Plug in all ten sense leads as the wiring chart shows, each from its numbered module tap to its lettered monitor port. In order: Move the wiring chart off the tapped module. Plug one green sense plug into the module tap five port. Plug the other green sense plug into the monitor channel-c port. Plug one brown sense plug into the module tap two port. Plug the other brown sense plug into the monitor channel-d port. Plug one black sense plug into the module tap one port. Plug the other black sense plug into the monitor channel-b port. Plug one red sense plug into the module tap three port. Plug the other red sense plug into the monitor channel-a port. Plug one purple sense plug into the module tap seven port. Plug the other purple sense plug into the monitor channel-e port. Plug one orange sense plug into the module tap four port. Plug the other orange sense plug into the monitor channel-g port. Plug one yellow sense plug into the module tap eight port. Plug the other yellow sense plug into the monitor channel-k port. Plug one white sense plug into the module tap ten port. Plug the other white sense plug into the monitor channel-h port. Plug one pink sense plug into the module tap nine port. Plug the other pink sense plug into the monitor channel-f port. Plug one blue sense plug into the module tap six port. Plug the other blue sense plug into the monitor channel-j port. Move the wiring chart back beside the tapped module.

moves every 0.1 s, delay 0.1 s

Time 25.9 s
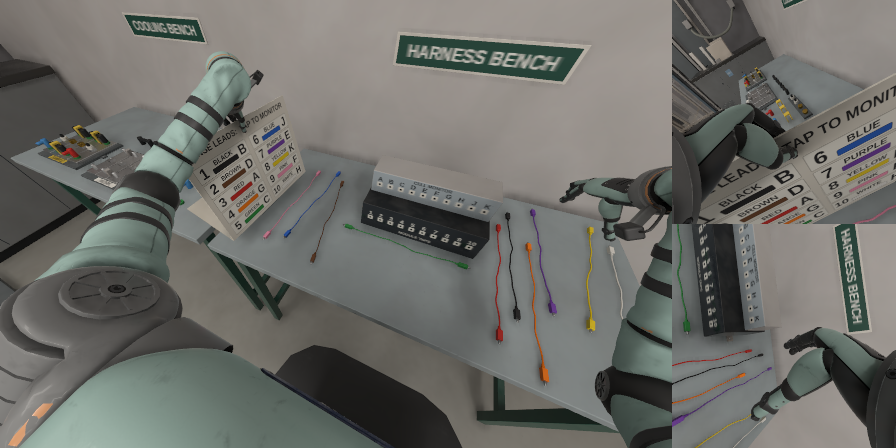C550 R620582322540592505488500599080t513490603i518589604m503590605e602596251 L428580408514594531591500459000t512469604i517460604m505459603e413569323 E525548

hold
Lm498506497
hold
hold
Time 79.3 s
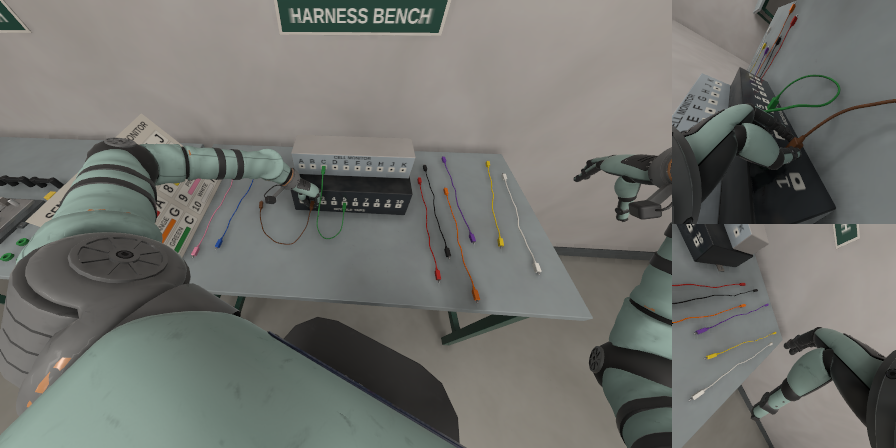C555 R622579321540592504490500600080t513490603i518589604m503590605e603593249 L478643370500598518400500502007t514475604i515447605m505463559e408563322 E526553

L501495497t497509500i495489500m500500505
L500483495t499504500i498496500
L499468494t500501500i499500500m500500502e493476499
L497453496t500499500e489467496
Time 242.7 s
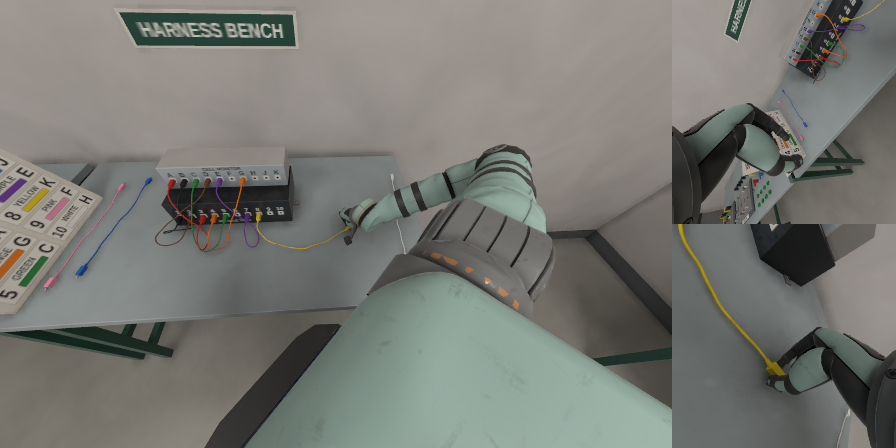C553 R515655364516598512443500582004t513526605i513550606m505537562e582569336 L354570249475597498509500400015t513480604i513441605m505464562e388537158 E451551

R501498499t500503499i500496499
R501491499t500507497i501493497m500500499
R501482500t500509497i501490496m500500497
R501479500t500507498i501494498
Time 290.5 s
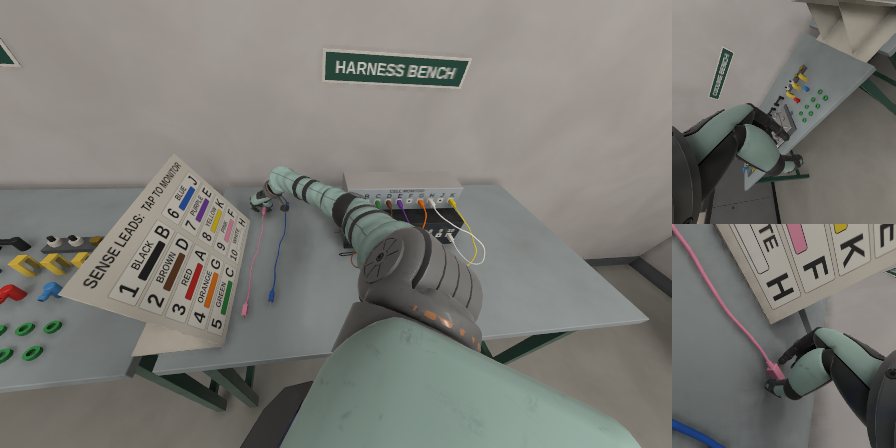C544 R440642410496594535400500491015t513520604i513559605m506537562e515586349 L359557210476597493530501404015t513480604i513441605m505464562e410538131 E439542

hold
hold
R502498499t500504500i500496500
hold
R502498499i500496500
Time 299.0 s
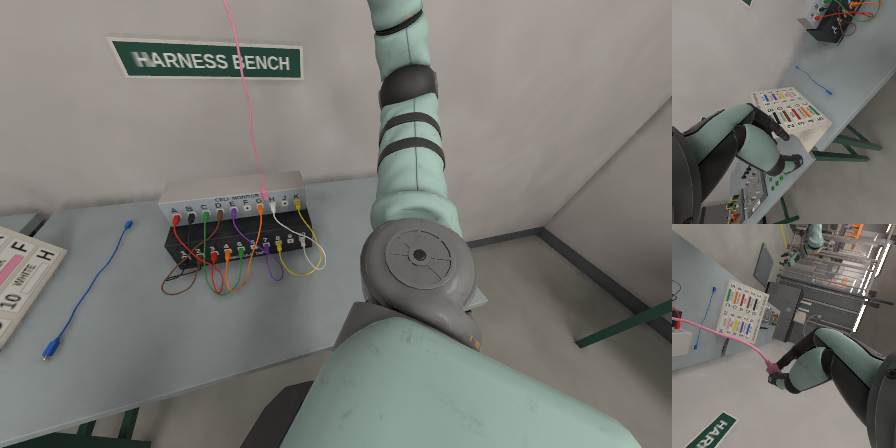C544 R461487353439558554434500425001t513528604i513548605m506537553e534524352 L358557213476597494528501404015t513480604i513441605m505464562e408538133 E440542

E568521
E573522
E555517
hold
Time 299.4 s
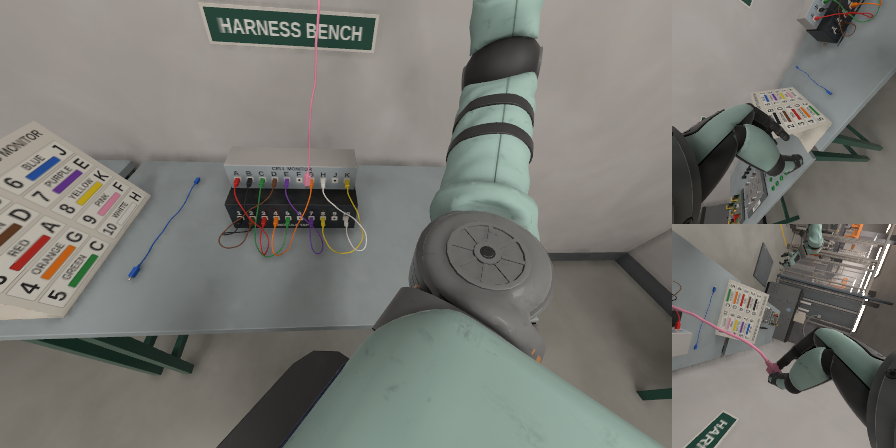C551 R500485361457558569415500448001t513528604i513548605m506537553e569521337 L360555257475597501498501400015t513480604i513441605m505464562e384536166 E457547

hold
hold
hold
hold
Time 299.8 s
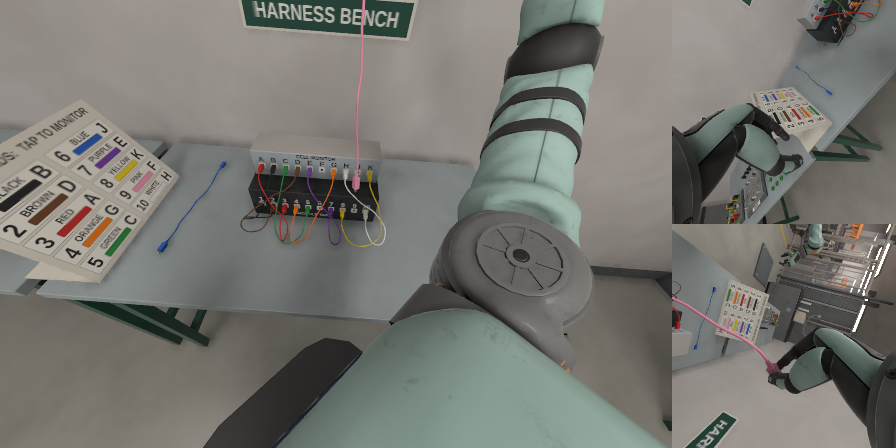C551 R503485361459558570414500450001t513528604i513548605m506537553e571521336 L361555261475597502496501400015t513480604i513441605m505464562e382535169 E459548

hold
hold
hold
hold
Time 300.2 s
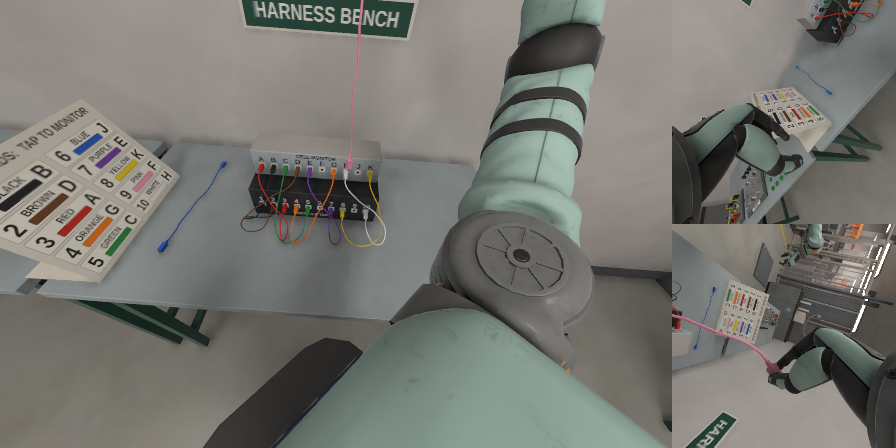C551 R503485361459558571414500450001t513528604i513548605m506537553e572521336 L361555261475597502496501400015t513480604i513441605m505464562e382535169 E459548

hold
hold
hold
hold
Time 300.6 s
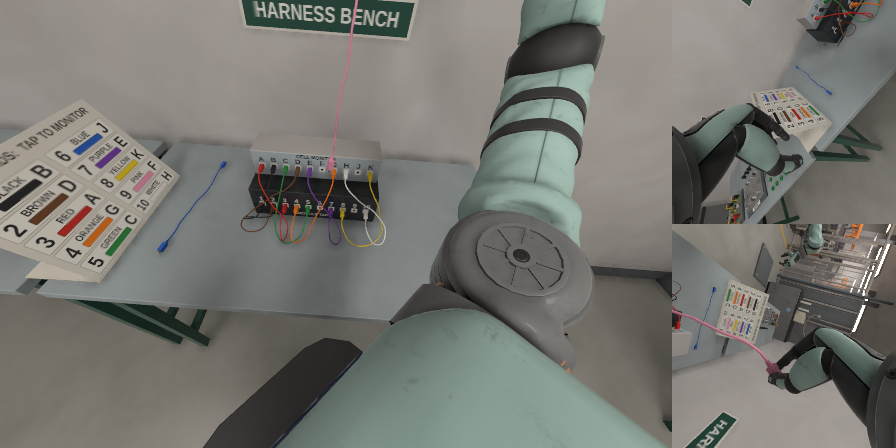C551 R503485361459558571414500450001t513528604i513548605m506537553e571521336 L361555261475597502496501400015t513480604i513441605m505464562e382535169 E459548

hold
hold
hold
hold
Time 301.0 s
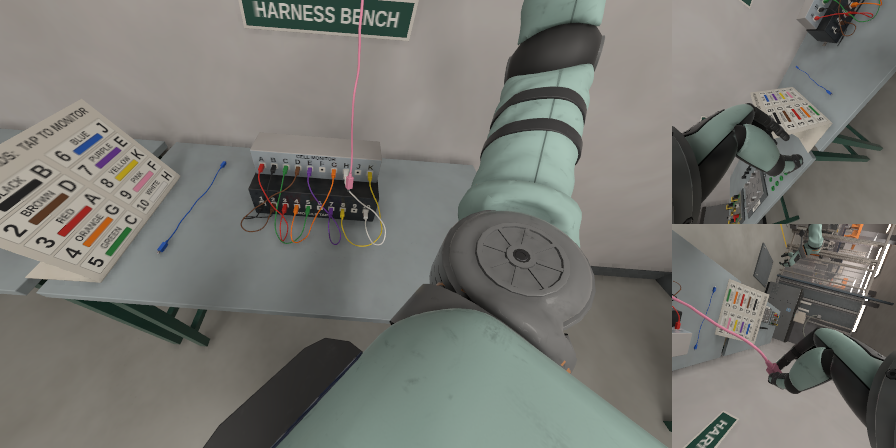C551 R503485361459558571414500450001t513528604i513548605m506537553e571521336 L361555261475597502496501400015t513480604i513441605m505464562e382535169 E459548

hold
hold
hold
hold
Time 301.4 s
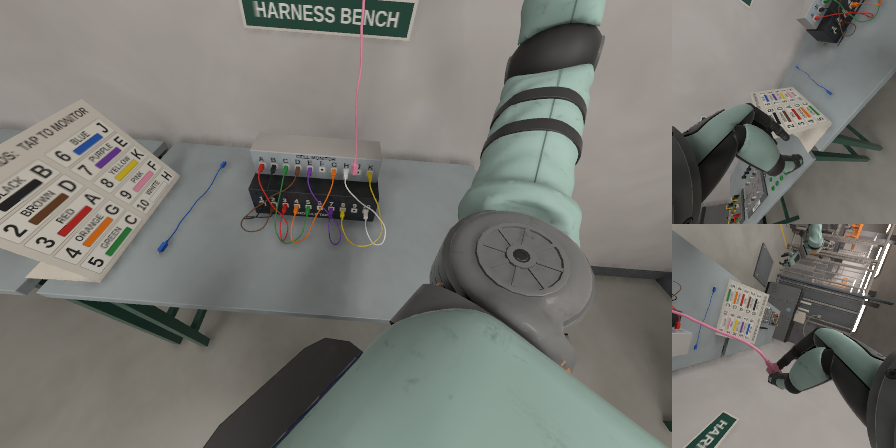C551 R503485361459558571414500450001t513528604i513548605m506537553e571521336 L361555261475597502496501400015t513480604i513441605m505464562e382535169 E459548

hold
hold
hold
hold
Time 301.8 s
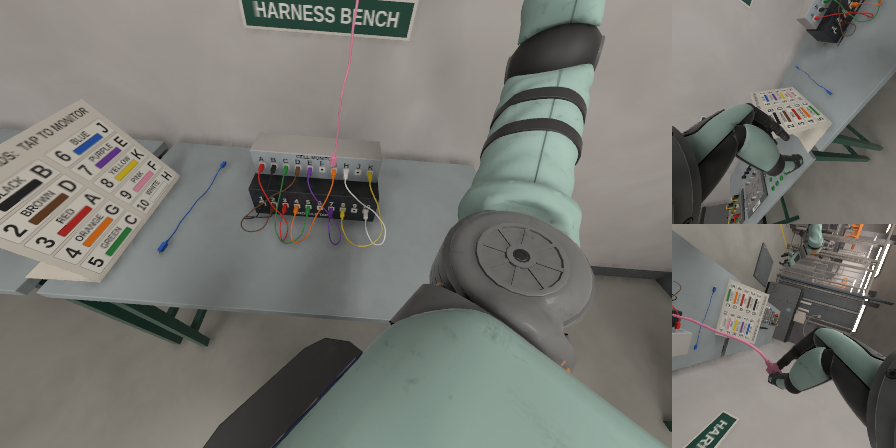C551 R503485361459558571414500450001t513528604i513548605m506537553e571521336 L361555261475597502496501400015t513480604i513441605m505464562e382535169 E459548

hold
hold
hold
hold
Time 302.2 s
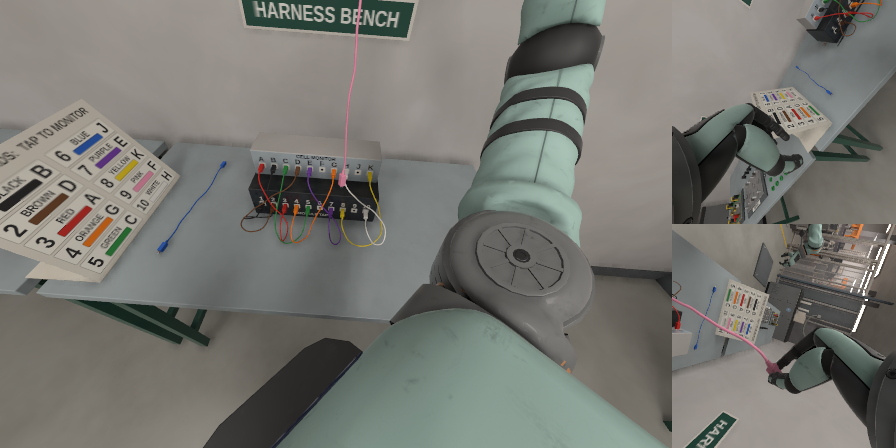C551 R503485361459558571414500450001t513528604i513548605m506537553e571521336 L361555261475597502496501400015t513480604i513441605m505464562e382535169 E459548

hold
hold
hold
hold
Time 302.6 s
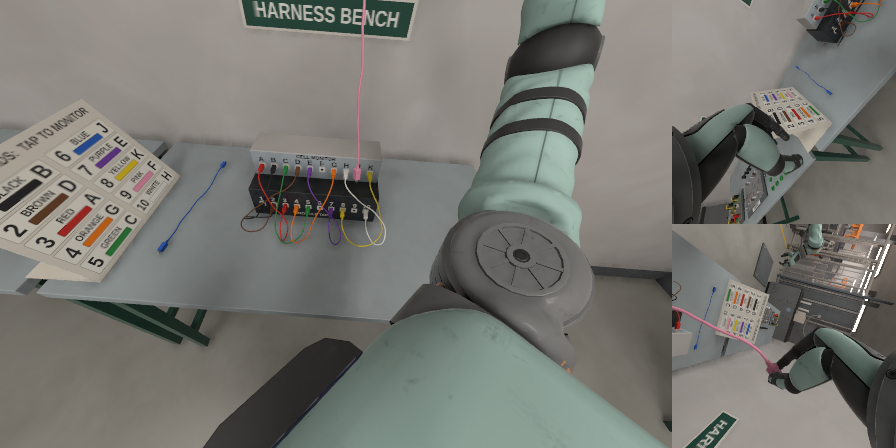C551 R503485361459558571414500450001t513528604i513548605m506537553e571521336 L361555261475597502496501400015t513480604i513441605m505464562e382535169 E459548

hold
hold
hold
hold
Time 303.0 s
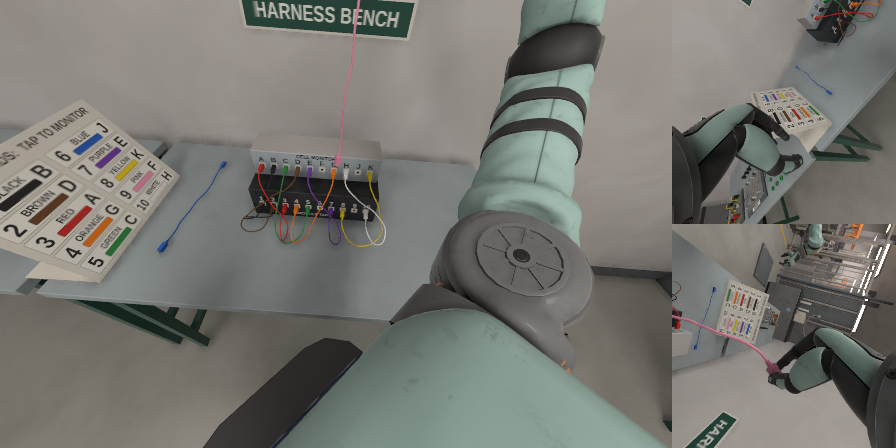C551 R503485361459558571414500450001t513528604i513548605m506537553e571521336 L361555261475597502496501400015t513480604i513441605m505464562e382535169 E459548

hold
hold
hold
hold
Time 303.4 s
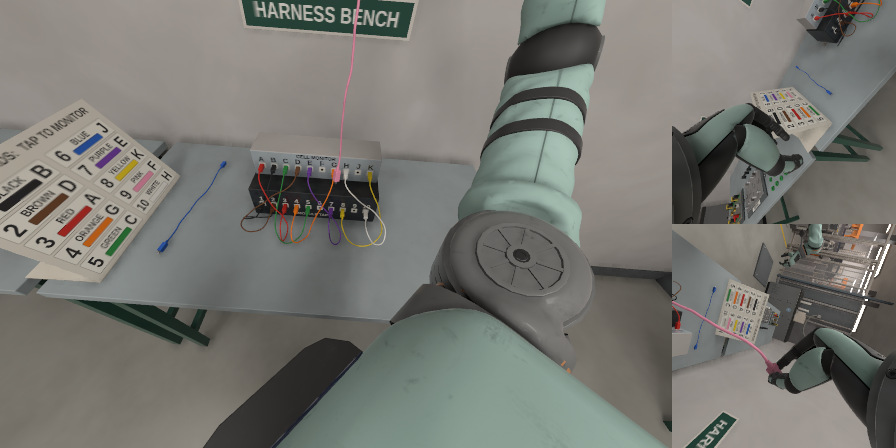C551 R503485361459558571414500450001t513528604i513548605m506537553e571521336 L361555261475597502496501400015t513480604i513441605m505464562e382535169 E459548

hold
hold
hold
hold
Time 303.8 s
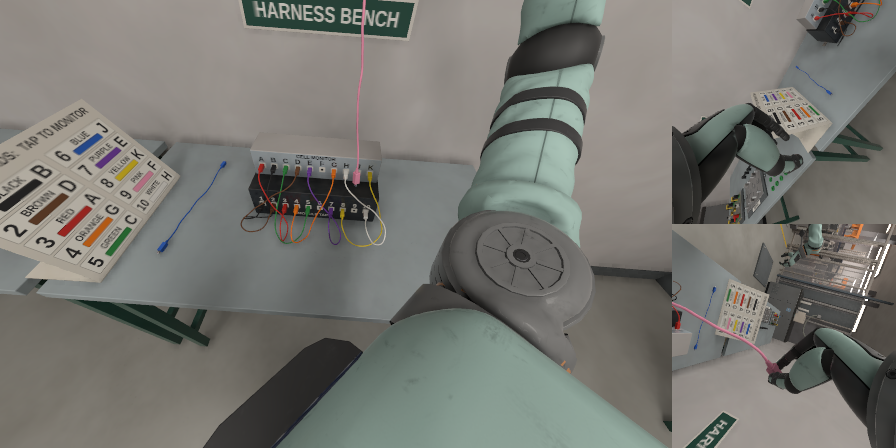C551 R503485361459558571414500450001t513528604i513548605m506537553e571521336 L361555261475597502496501400015t513480604i513441605m505464562e382535169 E459548

Rt502514495i502488496m500501499
hold
hold
hold
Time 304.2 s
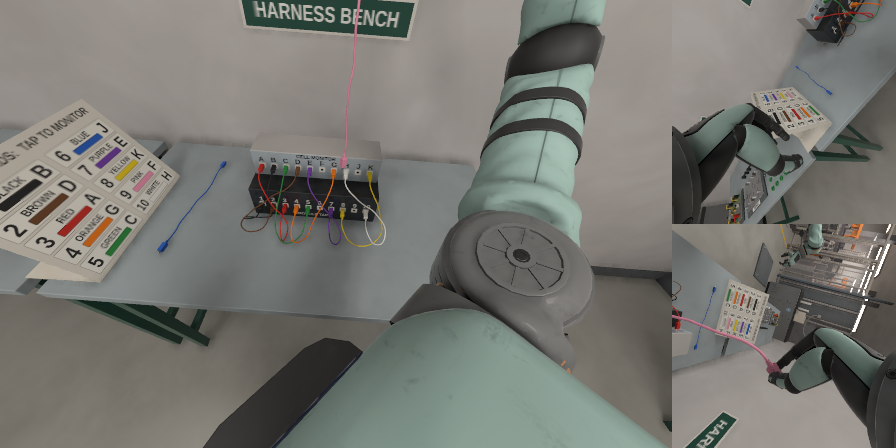C551 R503485361459558571414500450001t513529604i513549606m506538553e571521336 L361555261475597502496501400015t513480604i513441605m505464562e382535169 E459548

hold
hold
Ri502486494
R506499498502501502500
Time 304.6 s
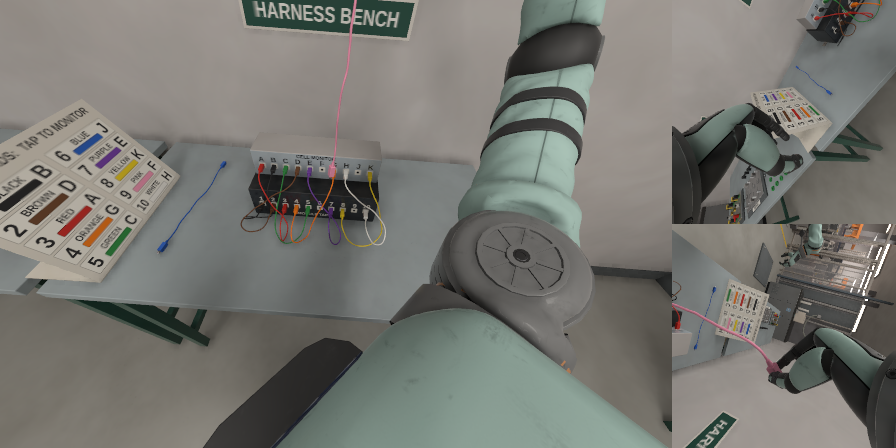C551 R503485361459558571414500450001t514529604i513548606m506538553e571521336 L361555261475597502496501400015t513480604i513441605m505464562e382535169 E459548

R518500498507503504500
R528501497511504506500e534513484
R532500496514505507500e529521488
R532500496515506507500
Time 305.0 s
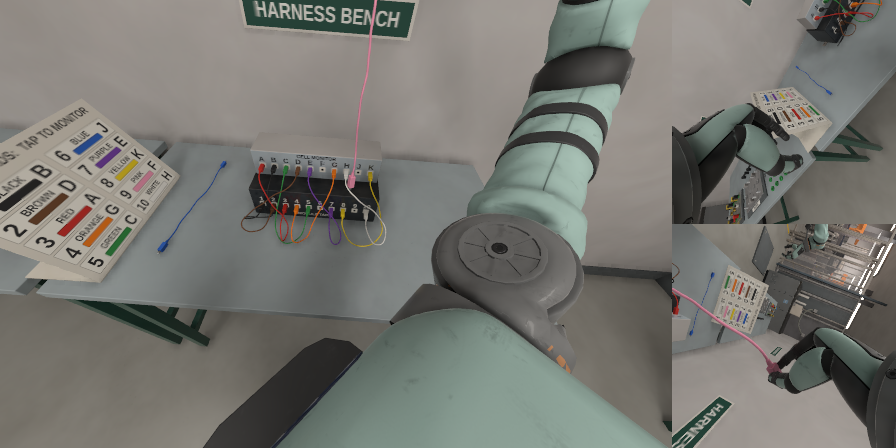C551 R514485360459539583410500456001t514529604i513548605m506538553e583527331 L361555261475597502496501400015t513480604i513441605m505464562e382535169 E459548

R536502497517506507500
R546503497521508508500
R553503498524510509500
R556504498525511509500
